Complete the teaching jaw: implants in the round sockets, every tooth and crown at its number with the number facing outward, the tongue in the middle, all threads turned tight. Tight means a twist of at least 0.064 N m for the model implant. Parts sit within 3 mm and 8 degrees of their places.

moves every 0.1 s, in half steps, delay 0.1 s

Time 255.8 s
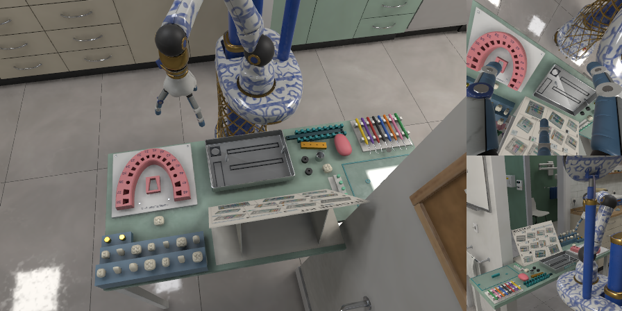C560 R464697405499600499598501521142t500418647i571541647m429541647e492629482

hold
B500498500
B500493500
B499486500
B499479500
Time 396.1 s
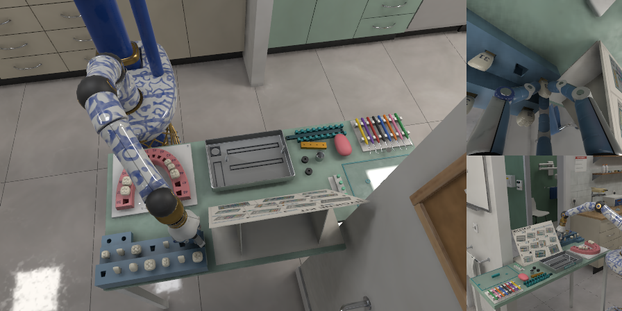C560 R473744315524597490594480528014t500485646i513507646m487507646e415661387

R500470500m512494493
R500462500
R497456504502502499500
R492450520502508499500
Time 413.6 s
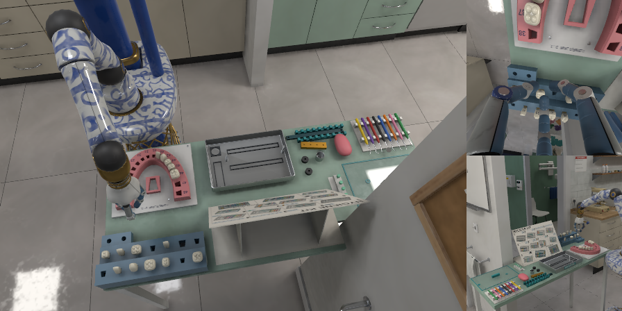C560 R425725326494599484598503483021t500482646i515509646m484509647e401639405

R481488384502476504500
R480488382501478502500
R481502397499482503500
R487520421499486503500
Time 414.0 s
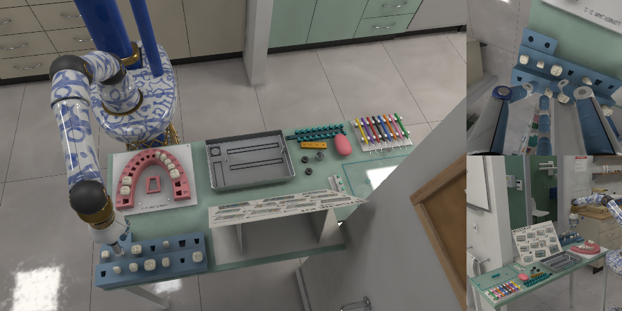C560 R421723301495599487600505500021t500482646i515509646m484509647e402658385

R494530454498492501500
R498536479498496501500
R500526496
R502514499
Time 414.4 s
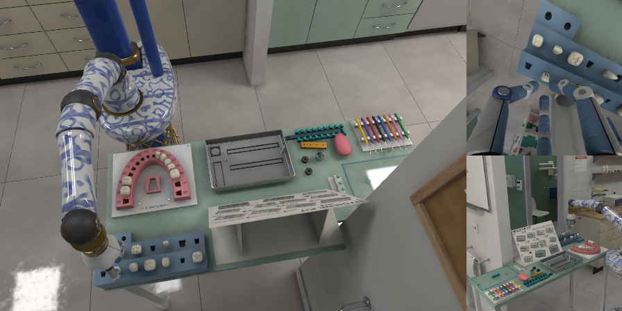C560 R419729292495599487600506506021t500482646i515509646m484509647e403668380

R500506500
hold
hold
R500510500t500499500i501501500m499501500
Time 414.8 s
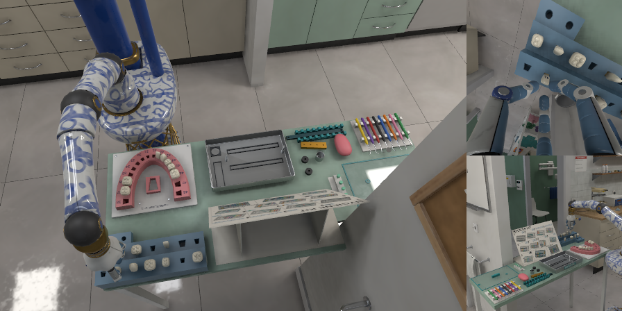C560 R419730292495599486600506506021t500482646i515509646m484509647e403668380

R500522500
R497530499
R497530499
R500524500
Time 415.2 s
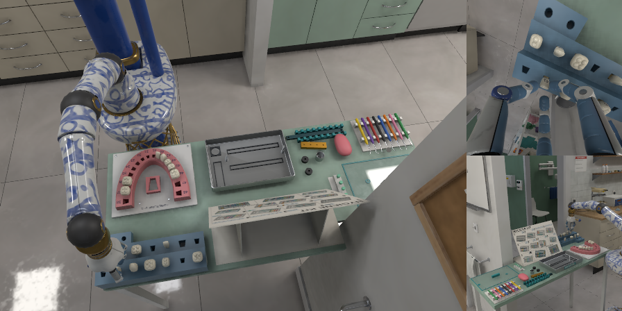C560 R419735292495599486600506506023t500481646i516510646m483510647e403668379

R500516500
hold
hold
hold
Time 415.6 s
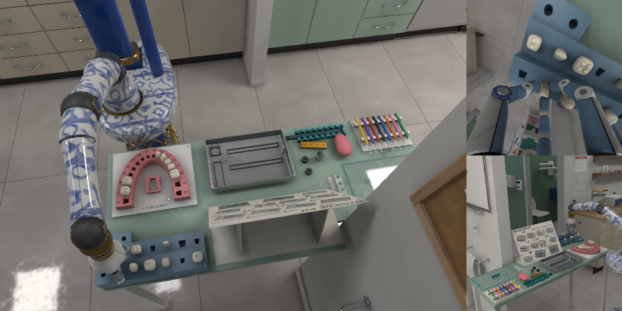C560 R419738292495599486600506506023t500481646i516510646m483510647e403669379

Rt500504500i496498500m505497500
hold
Rt500504500i496498500m505497500
Rt500504500i496497500m505497499
Rt500504500i496497500m503498499
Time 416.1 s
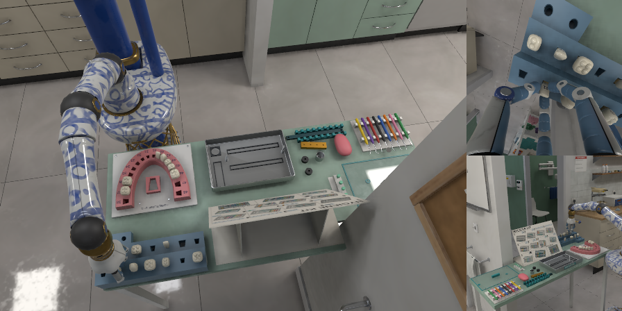C560 R419738292495599486600506506015t500484646i513508647m487508647e403669379

Rt500502499i497498498m504497498
Rt500505497i491495495m509494495
Rt500507496i490495494m511494494
R500496500
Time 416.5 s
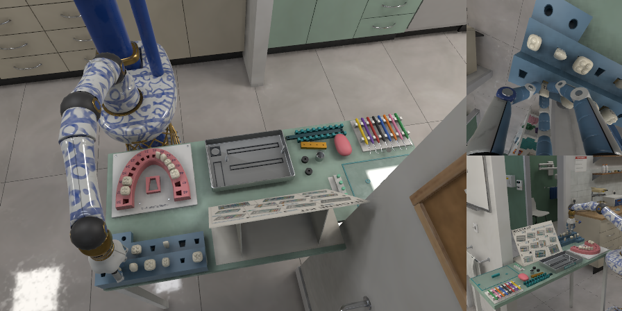C560 R419738292495599486600506506012t500486646i512507647m488506647e403669379

R500490500t500506497
R501482502
R500474500t500506497
R500468500
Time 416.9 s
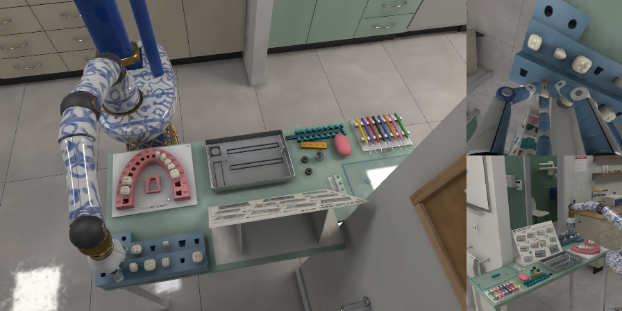C560 R419735292495599486600506506011t500486646i512507646m489506647e403668380

R500462500t500507497i490495494
R503456510m511494494
R504450525
R508456555500502500500i489495494m512494493
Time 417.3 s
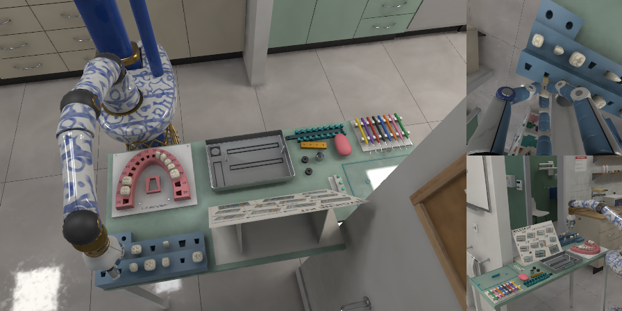C560 R420727294495599486600506506011t500486646i512507646m489506647e403663382

R512478590500506500500t500507496
R513494614500506500500t500508496i488494494m513494493
R513500619502506499500t500509496i487493493m514493492
R515502618502506499500
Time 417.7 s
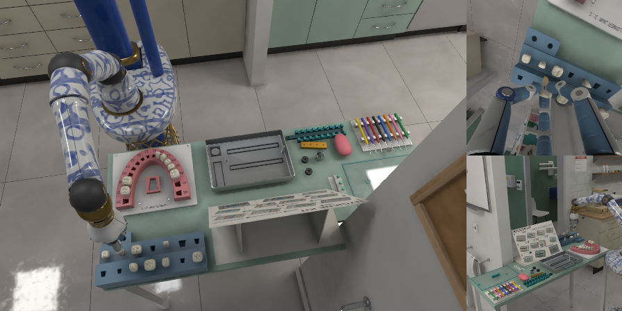C560 R422722314494599485600506502010t500487646i512507646m489506646e400641401

R515502618503508501500
R515502618504508500500
R516502615504506500500
R516500615503506501500
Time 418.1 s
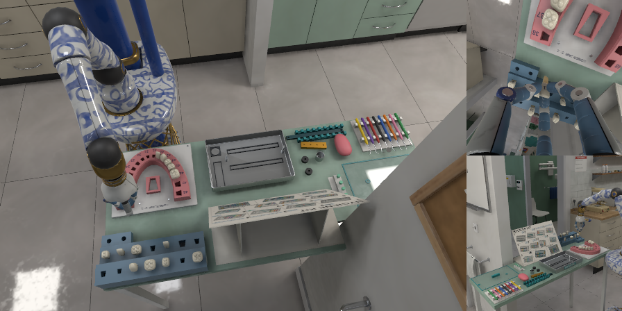C560 R425723340494599485600506497010t500487646i512507646m489506646e399629421

R516500615502508499500
R516502615504508498500
R514502616504506500500
R516502615503506501500
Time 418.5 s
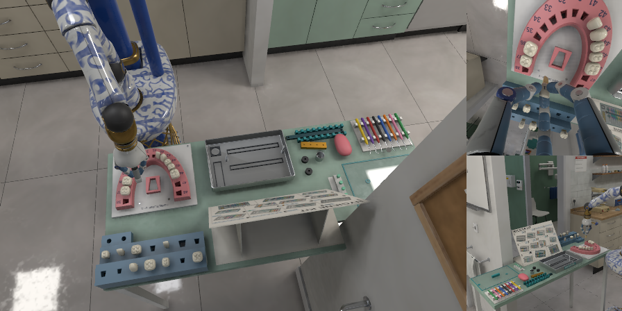C560 R428724366494599486600505492010t500487646i512507646m489506646e398623441

R516502615503506501500
R515516600503504501500
R510540569504504500500
R506552535
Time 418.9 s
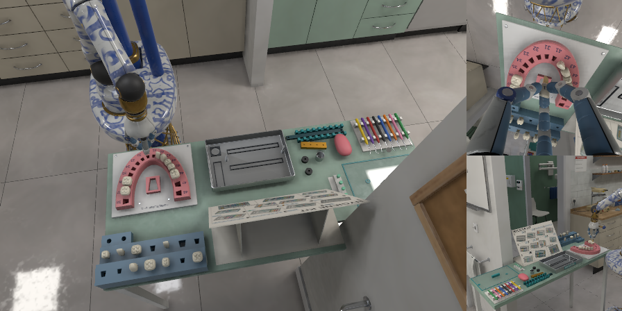C560 R430727389493599486599506488010t500487646i512507646m489506646e396622454

R504552512502500499500
R502540504
R500522500
R499508498
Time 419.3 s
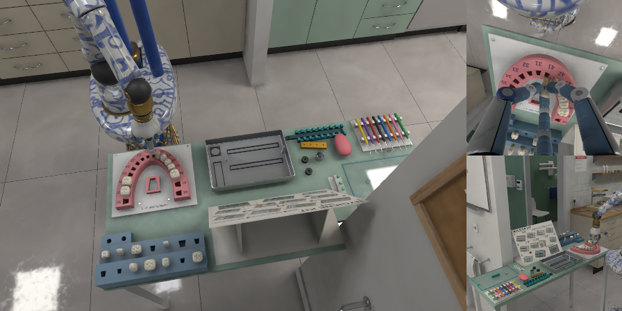C560 R431737392493599487599506487010t500487646i512507646m489506646e397623449

hold
hold
R500500500499500498500i486494492
R500502500495502494500
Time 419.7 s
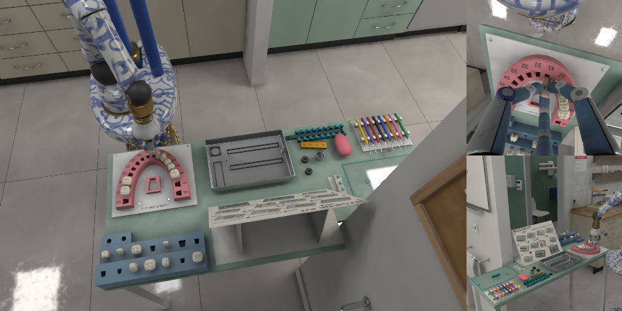C560 R431738391493599487599505487010t500487646i512507646m489506646e397623449

R498504501492504488500
R498508501494504492500
R500510500
R502510499
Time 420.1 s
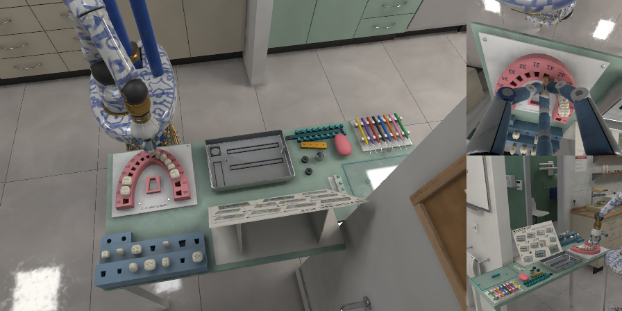C560 R431739392498599483599499485010t500487646i511507646m489507646e397622451

R498510501
R498510501
R500512500
R500512500
